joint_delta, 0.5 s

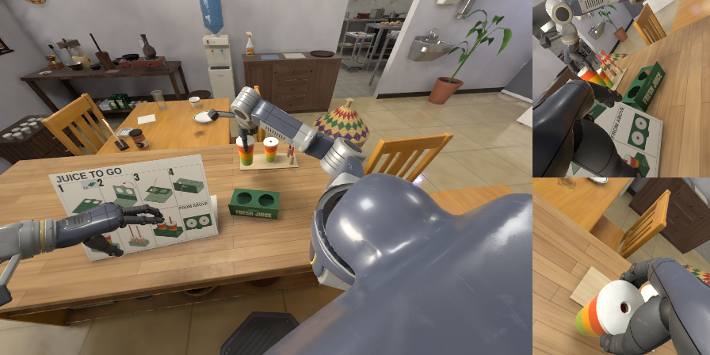R joints 57 77 -68 83 43 -87 53, 584 -401 207, 1 0 -100, 81 -59 1, 59, tips 15 10 124, 24 84 125, 6 84 125, -10 43 56, -22 42 51. L joints 34 55 -51 91 96 -86 -48, 454 35 213, -2 -34 -94, 4 94 -35, 96, tips 15 12 123, 23 -105 124, 6 -106 126, -10 -40 66, -22 -39 59. Torso joints 563. Base. Head -43 46. Camera 93 -56 625, 51 -47 -72, -68 -73 0

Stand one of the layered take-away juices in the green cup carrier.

R516470478726487352657485t502527496i499486499m500486498r500500500l501500500 Lt500499501i500500500m500500500r500501499l500500499 B500500500 E501500
